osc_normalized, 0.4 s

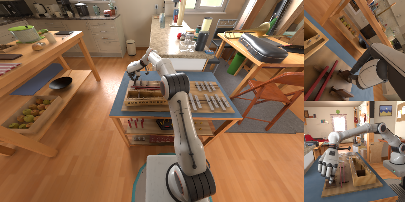R 788 319 794, 26 9 -96, 5 99 11, 0, tips 21 53 177, 23 76 179, 8 62 105, -14 57 94, -30 56 84. Base. Head 0 48. Camera 21 157 1349, 67 0 -74, 0 -100 0

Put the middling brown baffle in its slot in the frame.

[0.000, 0.005, 0.016, 0.000, 0.000, 0.000, 1.00, 0.012, 0.116, -0.034, 0.017, -0.109, -0.039, 0.004, 0.001, -0.046, 0.000, 0.000, -0.038, 0.007, 0.006, -0.029, 0.000, 0.000, 0.000, 0.000, 0.000]
